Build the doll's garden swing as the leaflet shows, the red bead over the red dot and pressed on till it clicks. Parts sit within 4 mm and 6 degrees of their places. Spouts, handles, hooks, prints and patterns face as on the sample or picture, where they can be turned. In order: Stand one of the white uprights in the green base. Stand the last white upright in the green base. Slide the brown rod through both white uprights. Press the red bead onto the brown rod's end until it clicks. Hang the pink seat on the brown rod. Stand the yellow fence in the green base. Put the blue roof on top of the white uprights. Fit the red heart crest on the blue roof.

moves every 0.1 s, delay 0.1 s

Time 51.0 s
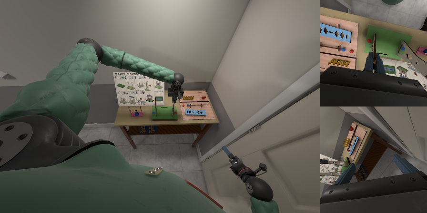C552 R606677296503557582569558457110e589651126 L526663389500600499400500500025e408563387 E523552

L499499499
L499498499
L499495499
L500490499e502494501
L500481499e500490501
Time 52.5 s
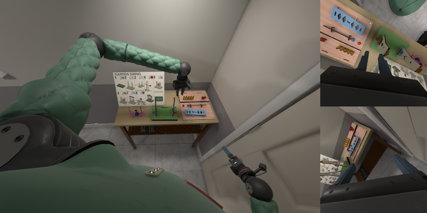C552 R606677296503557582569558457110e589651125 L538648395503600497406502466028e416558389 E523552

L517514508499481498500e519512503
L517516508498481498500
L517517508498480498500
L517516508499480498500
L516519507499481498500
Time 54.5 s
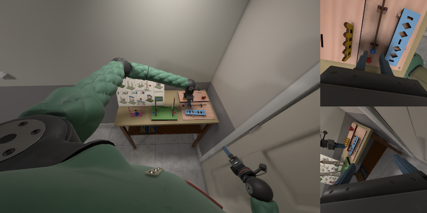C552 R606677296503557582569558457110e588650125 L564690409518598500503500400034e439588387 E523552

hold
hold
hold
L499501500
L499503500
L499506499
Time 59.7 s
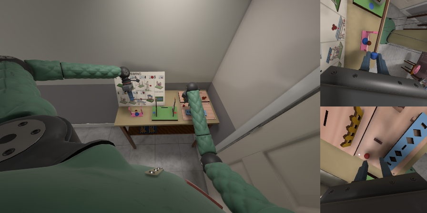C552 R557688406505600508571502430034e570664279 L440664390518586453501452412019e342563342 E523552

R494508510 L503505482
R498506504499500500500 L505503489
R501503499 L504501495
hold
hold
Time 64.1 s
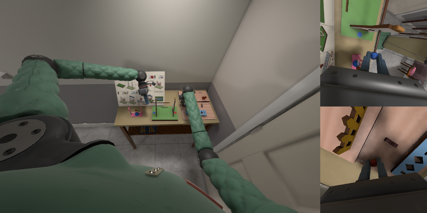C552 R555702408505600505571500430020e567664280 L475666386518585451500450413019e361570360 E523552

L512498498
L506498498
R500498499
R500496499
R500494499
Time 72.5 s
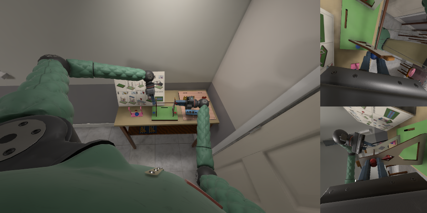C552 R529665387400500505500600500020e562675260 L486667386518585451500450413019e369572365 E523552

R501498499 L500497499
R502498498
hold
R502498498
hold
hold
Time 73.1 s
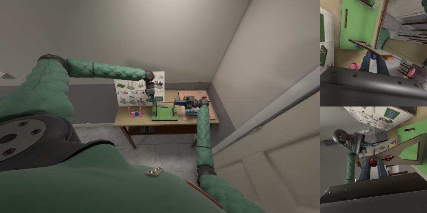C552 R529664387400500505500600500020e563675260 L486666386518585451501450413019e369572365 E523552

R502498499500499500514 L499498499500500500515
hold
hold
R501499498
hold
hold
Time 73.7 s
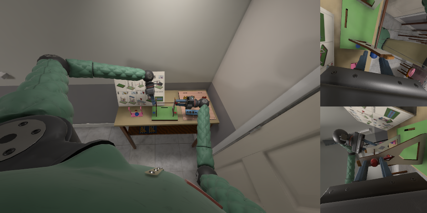C552 R529665387400500504500600500034e563675260 L486666386518585451501450413034e368572365 E523552

R502498499 L500497499
R505498499 L499495501
R511498498 L497490504
R517499498501501500500 L494485506501500500500
R521501496502502498500 L489483507503500501500
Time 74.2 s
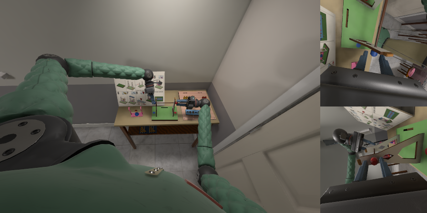C552 R533664387400500505500600500034e565675260 L484663388519585451500450413034e367571364 E523552

R522503493503502494500 L484487505506500503500
R520505489504504490500 L478493501510500504500
R517507487506505487500 L474501497514500505500
R514510485507506485500 L471506494517499506500e481491486
R513509485507507485500 L470509492518499507500e482491486
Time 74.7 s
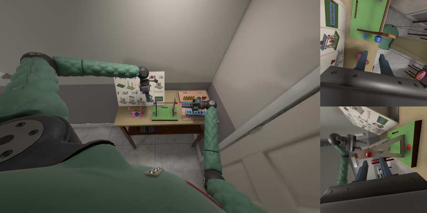C552 R543668383402517513518598508034e573677252 L472662389512594469504468405034e357566357 E523552

R514511485507507485500 L470510493518499507514
R515511485507507484500 L472511493518500507500
R514511485507507484500 L476513494515500506500
R514510485508507484500e508504477 L482514495511500505500
R514510485508507484500e507504477 L489512497507499503500
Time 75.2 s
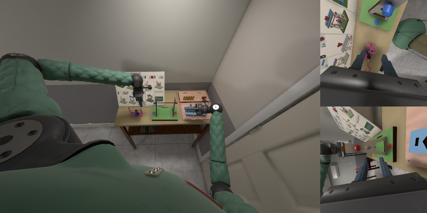C552 R550674376413541529547587516034e580680238 L459669387501600496507496400048e349564350 E523552

R515509485507507484500e508503477 L495509498
R515509485507507484500 L499505498501500501500
R515509485507506484500
R515509485507506484500
R515509485507507484500 L500498499
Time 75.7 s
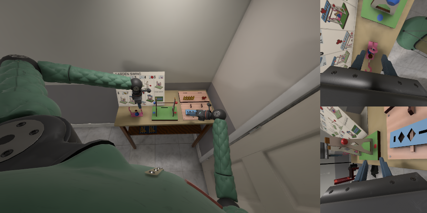C552 R558680369433559544572567519034e584682223 L458672386500600499507499400048e349565350 E523552

R515508485508507484500
R516508485507507485500
R516508484507507484500
R516508485507507484500e495501475
R516508484508507484500
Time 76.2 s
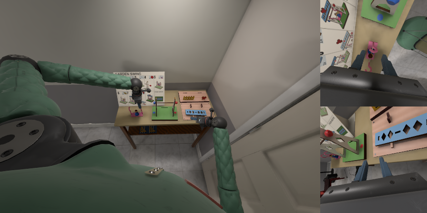C552 R566685362458568560590541516034e585682207 L458672387500600499507499400048e348565350 E523552

R516507485508507485500
R516507485507507484500
R516506485507507484500
R515506484507507485500
R514505486506506487500
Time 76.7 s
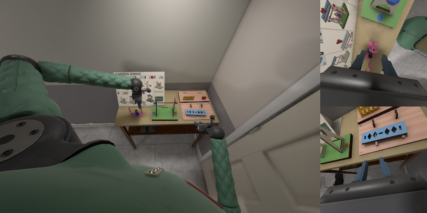C552 R574689354486567573599513508034e580682192 L458672387500600499507499400048e349565350 E523552

R511504489505505489500
R508501493504503492500
R504501495
hold
hold
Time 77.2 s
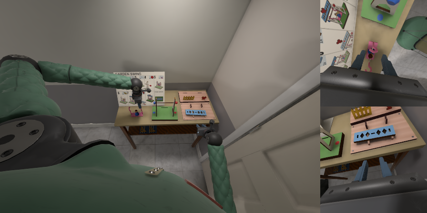C552 R577690351497564577600500504034e577682186 L458672387500600499507499400048e349565351 E523552

hold
hold
hold
L500498498
R500499499
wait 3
L500500499
L500503499
L501507499
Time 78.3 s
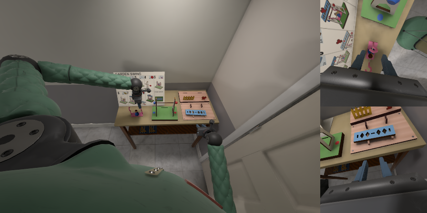C552 R577691351497564577600500504034e577682186 L457673387500600499507499400048e349566351 E523552

L501510499
L500513499501500500500
L500515499
L501514498
L501511498
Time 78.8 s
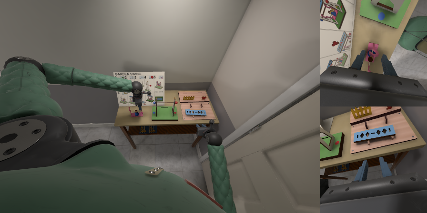C552 R577690351497564577600500504034e577682186 L458680387500600500507500400048e351568352 E523552

L500506498
L500503499
hold
hold
L501498499500500500460
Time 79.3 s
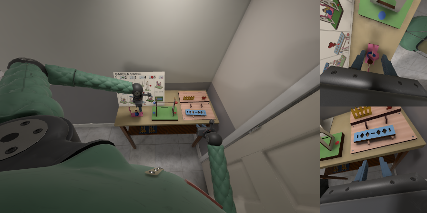C552 R577690351497564577600500504034e577682186 L457682387500600500507500400048e351569352 E523552

L501498499500500500460
L501498499500500500460
L500498498500500500460
L500498498500500500490
L500498499500500500490
L501498499500500500490
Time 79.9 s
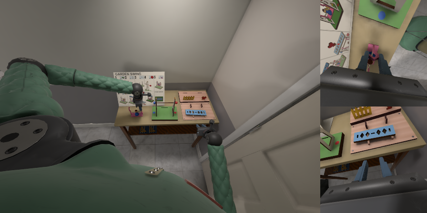C552 R577690351497564577600500504034e577682186 L457682387500600500507500400028e351569352 E523552

L501496499
L501493498
L502488497
L506483496
L514479491
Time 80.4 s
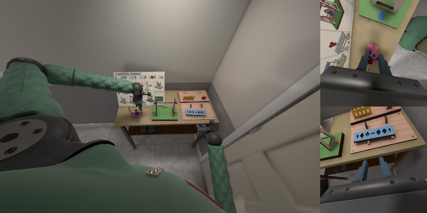C552 R577691351497564577600500504034e577682186 L458679386500600500507500400028e350568352 E523552

L523477485500501500500e510495511
L532476479
L539475475500502500500
L543477474
R500498499 L544478475500501500500
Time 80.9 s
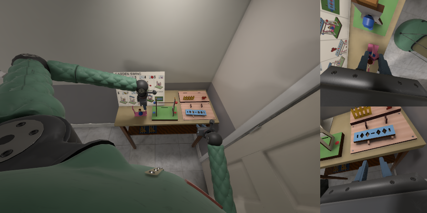C552 R577690351497564577600500504034e577682186 L473668378500600500505500400028e358568359 E523552

L546480477500501500500e537504527
L547482480500502500500e541504528
L550484483e546505529
L551487486500501500500e549506528
L551491493500502500500
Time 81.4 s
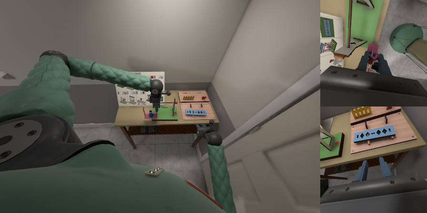C552 R577690351497564577600500504034e576682186 L497659368500600500503500400028e379570374 E523552

L547497500
L540504510500501500500
L532509518
L521510521
L512508520501501499500e514501505
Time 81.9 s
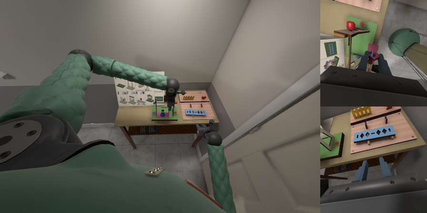C552 R576690351497564577600500504034e576682186 L518661372500600499501499400028e397574381 E523552

L505505514e509499503
L501501508e504501501
hold
hold
L501499499
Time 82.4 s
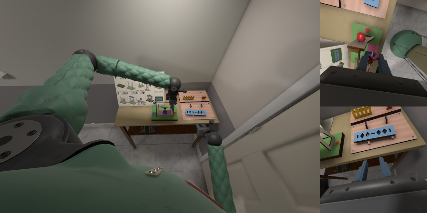C552 R576690351497564577600500504034e576682185 L520663378500600500500500400028e399574382 E523552

hold
hold
L500498499
hold
L500498501
L501499503
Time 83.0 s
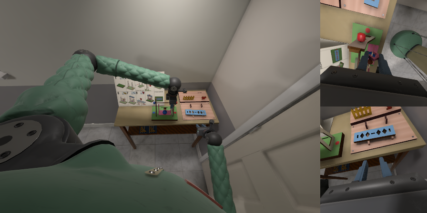C552 R576690351497564577600500504034e576682185 L520663378501600500500500400028e399574382 E523552

L501499506
L501499509
L500498511
L500499512
L500499512
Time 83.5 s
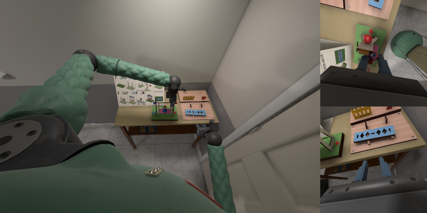C552 R576690351497564577600500504034e576682185 L520663384501600500500500400028e399574382 E523552

L501500510
L501502507
L500504504
L500506502
L500506500
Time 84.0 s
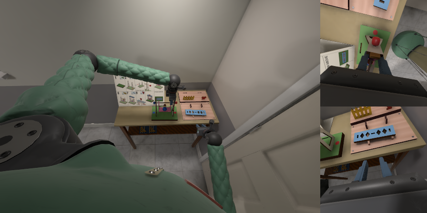C552 R576690351497564577600500504034e576682185 L520665388501600500500500400028e399575382 E523552

L501506499
L501504499
L500502498
L500500498
hold
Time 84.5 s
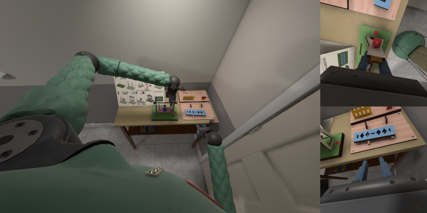C552 R576690351497564577600500504034e576682185 L520668388501600500500500400028e399576382 E523552

hold
L501500498500500501520
hold
hold
L500499499
L500498499
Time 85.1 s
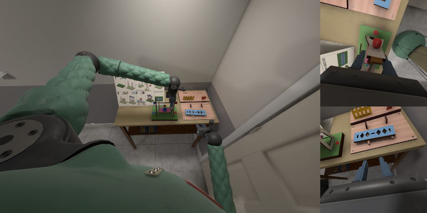C552 R576690351497564577600500504034e576682185 L520668388500600500500500400048e400576382 E523552

hold
L500496498
L500494499
L501488499
L501481499e500491502
L501473498500498500500e499488502
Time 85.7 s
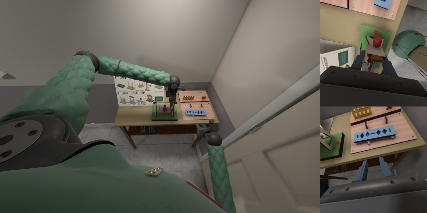C552 R576690351497564577600500504034e576682185 L520665388500600500500500400048e399574382 E523552

L500468499500496500500e499486502
L500466498499493501500e500488502
L501465499498488502500e502487503
L504471501498485502500
L509478505498482502500
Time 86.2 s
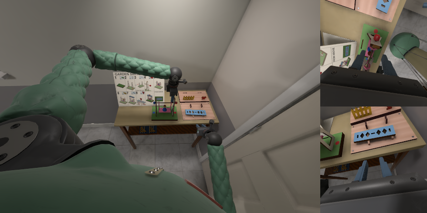C552 R576690351497564577600500504034e576682185 L520649388498600498514498401048e399566383 E523552

L514489510497481503500
L519500515497481503500
L523507518498481503500
L525510519498481502500
L525511518498481502500e533508507
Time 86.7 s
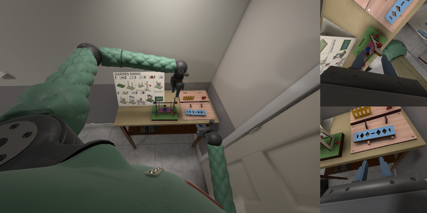C552 R576690351497564577600500504034e576682185 L529648396495600492546496412048e410569386 E523552

L524513518498481502500
L524514518498481502500
L523516518498482502500
L523518518498482502500
L523518517498481502500
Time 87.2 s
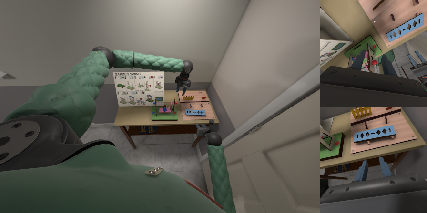C552 R576690351497564577600500504034e575682185 L541656406495599486573494432048e424575388 E523552

L523519517498481503540
L523519517498481503540e535514500
L523518517498481502540e534514499
L523517517499481502540e535515498
L523518517499481502523e537516497
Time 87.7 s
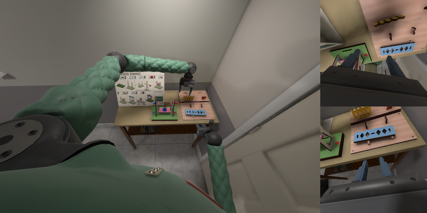C552 R576690351497564577600500504034e575682185 L553667416496598479592496462088e440582388 E523552

L523518517498481502500e536516495
L521518517498482502500e536516494
L521519516498483502500e538517493
L518519513499485502500e535516492
L513518510500489501500e530514493
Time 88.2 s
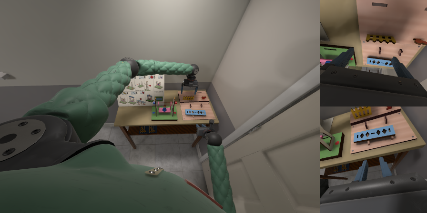C552 R576690351497564577600500504034e575682185 L564677425500597474600499494110e456589386 E523552

L508515506500493501500
L503511502
L501505500
L499501500
hold
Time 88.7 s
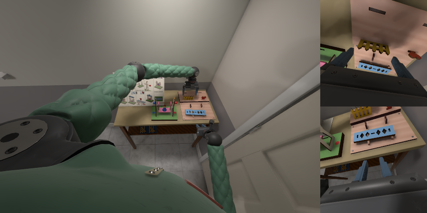C552 R576690351497564577600501504034e575682185 L567684428500597474600500503110e460592384 E523552

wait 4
L499498499
hold
hold
L499498499
hold
hold
L499500499
L499501499
L500504499
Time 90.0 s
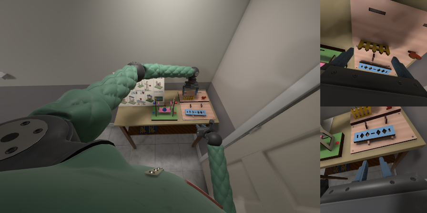C552 R576690351497564577600501504034e575682185 L567684428500597474600500503110e460592384 E523552

L500508499
L499513499500499500500
L499516499
L500516498
L500514498
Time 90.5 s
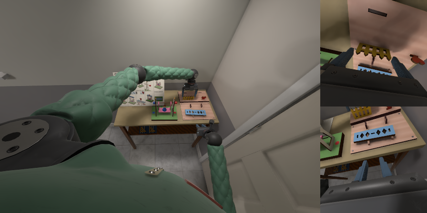C552 R576690351497564577600501504034e575682185 L567691428501597474600500504110e462596382 E523552

L499509499
L499505499
hold
hold
L499498499500500500460
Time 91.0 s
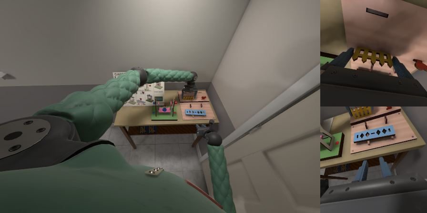C552 R576690351497564577600501504034e575682185 L567695428501597474600500504110e463598381 E523552

L499498499500500500460
L499498499500500500460
L499498499500500500490
L500498499500500500490
L500496499500500500490
L500493499
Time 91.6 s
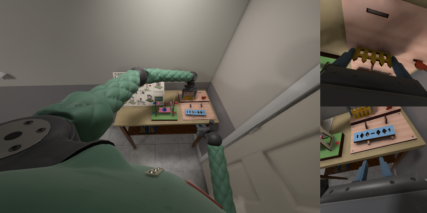C552 R576690351497564577600501504034e575682185 L567695428501596474600500504103e463598381 E523552

L499488499
L498484499e504493502
L496480498e500491503
L493478497e494491503
L484481492e484494504
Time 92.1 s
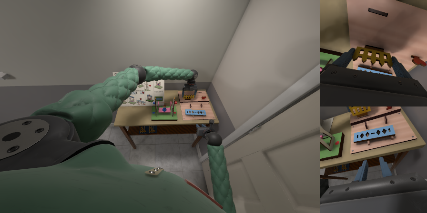C552 R576690351497564577600501504034e575682185 L566688427501597474600500504103e459593384 E523552

R499499499500501499500 L474484488500501500500e472495504
L462486484e460495504
R499499499500500500500 L455488482e454496502
L451492480e451496500
L451495479499501500500e453497498
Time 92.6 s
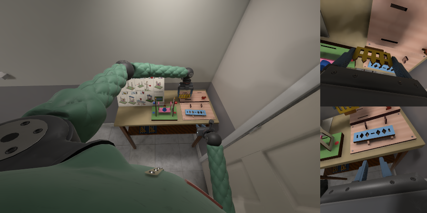C552 R576690351497564577600500503034e575682185 L549681420501597475600500503103e435589386 E523552

L450497478e453497496
L452498479e456498494
L451501479500501500500e456498492
R500498499 L453503479
L455507479
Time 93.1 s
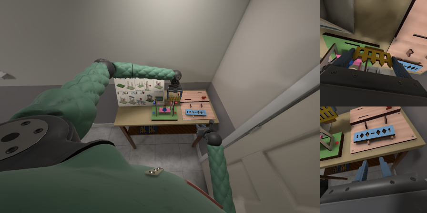C552 R576690351497564577600500503034e575682185 L524681410501597475600500501103e409586382 E523552

L459509482
L469511486
L481511491
L491510494500501501500
L497507497
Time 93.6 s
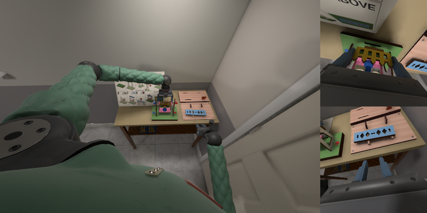C552 R577690351497564577600500503034e576682185 L508687403500597474600500501103e397588377 E523552

L500502499
hold
hold
hold
hold
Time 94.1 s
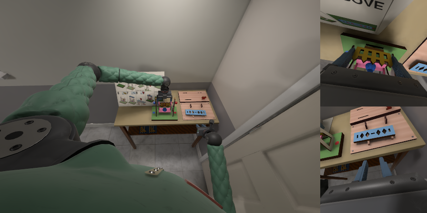C552 R576690351497564577600500503034e575682185 L507689403500597474600500500103e397588377 E523552

hold
L502498499
hold
hold
hold
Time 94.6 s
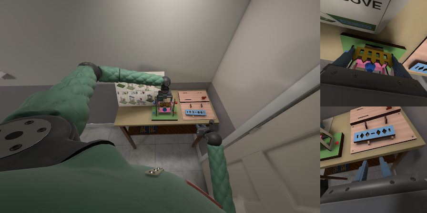C552 R576690351497564577600500503034e575682185 L508688403500597474600500501103e397588377 E523552

L501501498
L501503498
L500504498
L500503499e506501502
L501503498
L501503499
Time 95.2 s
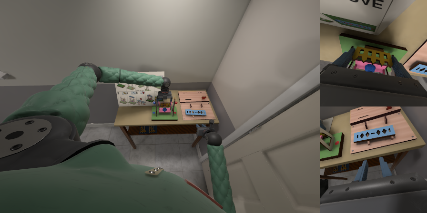C552 R576690351497564577600500503034e576682185 L508691403500597474600500501103e398589378 E523552

L500504498
L500504499
L500505499
L500506499
L501506499
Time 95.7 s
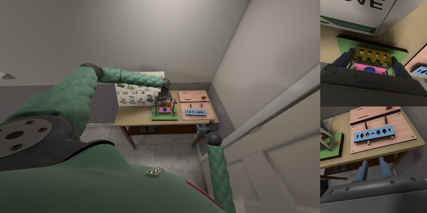C552 R576690351497564577600500503034e575682185 L508694403500597474600500501103e399590377 E523552

L501505499
hold
L500501498
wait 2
L500501498500500500510
hold
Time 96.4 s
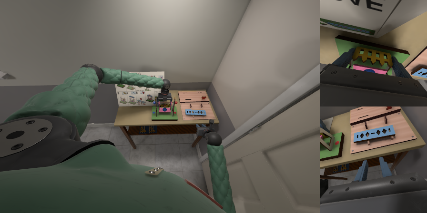C552 R576690351497564577600500503034e575682186 L508695403500597474600500501103e399591378 E523552

hold
hold
L501496499
L501493499
L500487498
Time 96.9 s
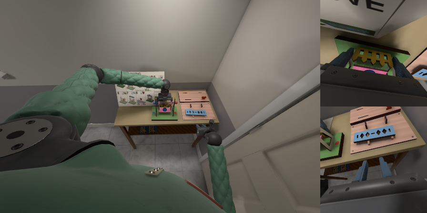C552 R576690351497564577600500503034e575682185 L508695402500597474600500501110e399591377 E523552

L500480498
L501473500500501500500
L504469502501503499500e502487505
L507468505501506499500
L511470509501511499500
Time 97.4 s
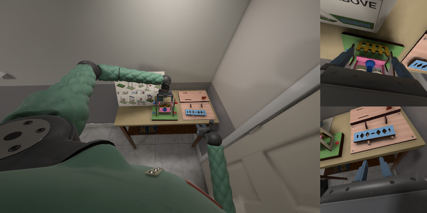C552 R577690351497564577600500503034e576682185 L509682404500597475600499496110e397585379 E523552

L516473512502515498500
L520475513502517498500
L523479510502519498500
L527485505503520498500
L531492499503520497500e531498509
